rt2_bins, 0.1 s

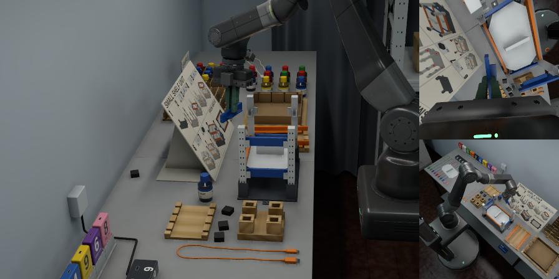R 539 -241 241, 6 13 -99, -92 38 0, 7. Base. Camera 283 1454 936, 17 -89 -42, -98 -17 -5

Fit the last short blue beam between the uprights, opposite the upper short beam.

0 119 115 134 128 128 105 255 128 128 128
